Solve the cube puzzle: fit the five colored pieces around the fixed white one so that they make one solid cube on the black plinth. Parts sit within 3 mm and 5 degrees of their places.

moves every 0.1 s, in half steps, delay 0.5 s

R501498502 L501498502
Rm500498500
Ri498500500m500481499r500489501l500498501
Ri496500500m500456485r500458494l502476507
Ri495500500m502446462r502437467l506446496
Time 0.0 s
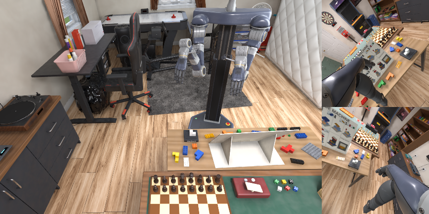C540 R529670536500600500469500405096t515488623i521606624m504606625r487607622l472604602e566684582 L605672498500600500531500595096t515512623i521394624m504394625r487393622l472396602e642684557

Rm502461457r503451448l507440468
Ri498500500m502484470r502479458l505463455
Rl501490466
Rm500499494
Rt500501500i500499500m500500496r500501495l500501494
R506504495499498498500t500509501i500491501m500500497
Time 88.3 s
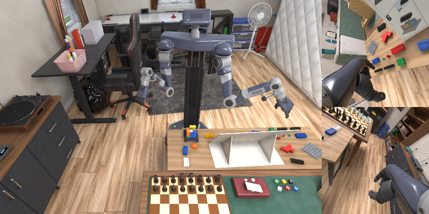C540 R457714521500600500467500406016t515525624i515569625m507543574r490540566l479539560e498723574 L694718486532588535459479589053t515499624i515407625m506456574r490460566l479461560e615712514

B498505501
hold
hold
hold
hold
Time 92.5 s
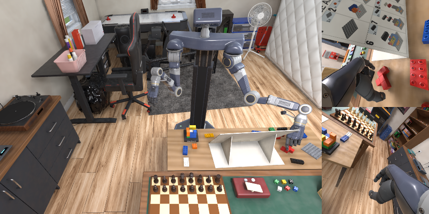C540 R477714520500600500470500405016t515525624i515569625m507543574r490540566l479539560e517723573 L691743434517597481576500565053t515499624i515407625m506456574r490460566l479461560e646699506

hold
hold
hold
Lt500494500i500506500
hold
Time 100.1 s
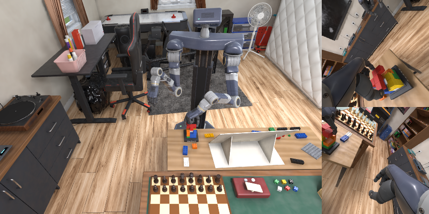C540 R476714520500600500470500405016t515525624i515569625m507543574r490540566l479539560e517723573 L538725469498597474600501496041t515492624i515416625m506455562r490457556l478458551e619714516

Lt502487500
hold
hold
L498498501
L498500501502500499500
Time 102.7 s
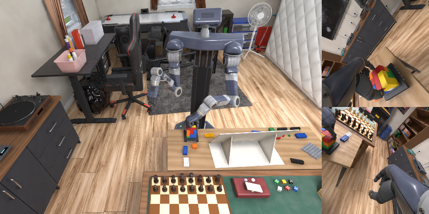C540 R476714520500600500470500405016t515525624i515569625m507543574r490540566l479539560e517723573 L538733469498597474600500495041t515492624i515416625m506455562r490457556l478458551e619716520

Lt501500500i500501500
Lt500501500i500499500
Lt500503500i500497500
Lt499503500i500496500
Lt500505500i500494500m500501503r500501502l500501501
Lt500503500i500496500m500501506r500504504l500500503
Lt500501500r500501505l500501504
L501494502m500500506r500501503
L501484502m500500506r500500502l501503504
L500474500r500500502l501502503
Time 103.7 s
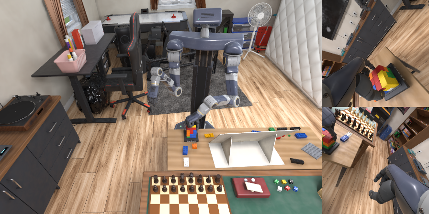C540 R476714520500600500470500405016t515525624i515569625m507543574r490540566l479539560e517723573 L538733469498597474600500495047t515496624i515412625m506455563r490457556l478458551e619716520

L500464500r500500502l501501503
L500464503m500500501r500500502
L500472503r500500502l500500502
L501484502r500500502
Lr500500502
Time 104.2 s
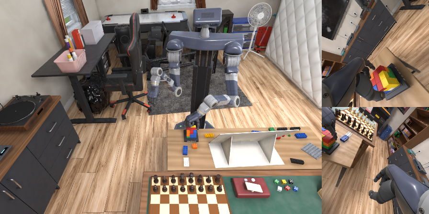C540 R476714520500600500470500405016t515525624i515569625m507543574r490540566l479539560e517723573 L538732469499597474600500495050t515498624i515409625m506456571r490459561l478460556e619716519

hold
hold
L509492508500496500500t500508500i500492500
L517482517501492502500t500514499i500489500
L524472526501488502500t500513498i500489498
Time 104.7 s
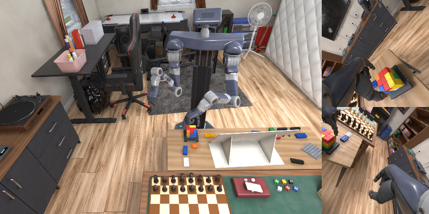C540 R476714520500600500470500405016t515525624i515569625m507543574r490540566l479539560e517723573 L538724469498597474600500495050t515498624i515409625m506456574r490459565l478461560e618714515

L532464536504486502500i500493498
L538454543504482502500
L544450547504478502500
L540454542504480502500
L532462536503484500500
L524474526503488500500
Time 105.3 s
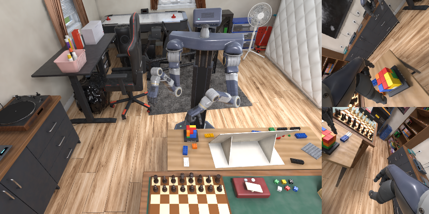C540 R476714520500600500470500405016t515525624i515569625m507543574r490540566l479539560e517723573 L541721472499597475600501500068t515510624i515398625m506456574r490459566l478461560e619715517

L515484519503492500500
L508492509
L503496503
hold
hold
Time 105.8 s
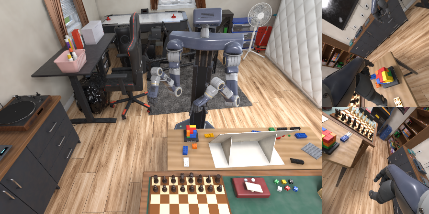C540 R476714520500600500470500405016t515525624i515569625m507543574r490540566l479539560e517723573 L551709483501597478598503518072t515512623i515394623m506456574r490459566l478461560e620717521

hold
hold
hold
hold
hold
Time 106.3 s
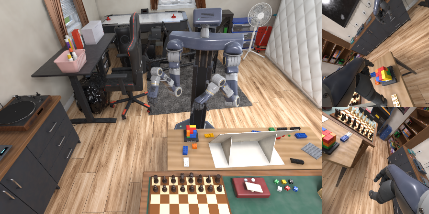C540 R476714520500600500470500405016t515525624i515569625m507543574r490540566l479539560e517723573 L553707486502598479598503521072t515512623i515394623m506456574r490459566l478461560e620717521

hold
hold
hold
hold
hold
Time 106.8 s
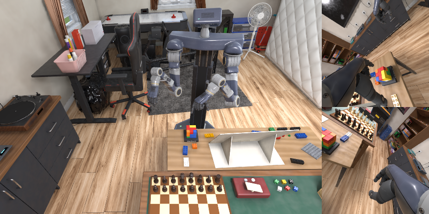C540 R476714520500600500470500405016t515525624i515569625m507543574r490540566l479539560e517723573 L553707486502598479598503521072t515512623i515394623m506456574r490459566l478461560e620717521

hold
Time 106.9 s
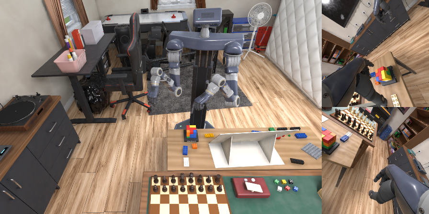C540 R476714520500600500470500405016t515525624i515569625m507543574r490540566l479539560e517723573 L553707486502598479598503521072t515512623i515394623m506456574r490459566l478461560e620717521

hold
hold
hold
hold
hold
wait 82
done
